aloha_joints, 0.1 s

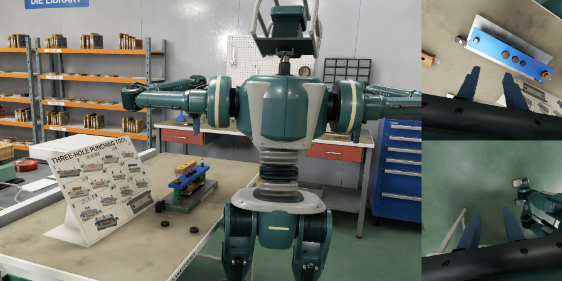R joints 99 85 -89 133 -83 97 -41, 310 -330 268, 0 0 -100, -100 2 0, 36. L joints 77 85 -66 132 -83 99 -43, 310 329 271, 0 0 -100, -100 2 0, 39. Torso joints 473. Base. Camera -1205 114 561, 97 10 -21, 11 -99 2
[1.352, 1.478, -1.144, 2.312, -1.448, 1.736, -0.747, 0.36, 1.730, 1.489, -1.548, 2.313, -1.441, 1.694, -0.724, 0.32, 0.473, 0.000, 0.000, 0.000]

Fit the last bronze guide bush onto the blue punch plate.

[1.363, 1.502, -1.130, 2.307, -1.427, 1.750, -0.763, 0.45, 1.730, 1.490, -1.548, 2.314, -1.440, 1.694, -0.723, 0.32, 0.473, 0.000, 0.000, 0.000]
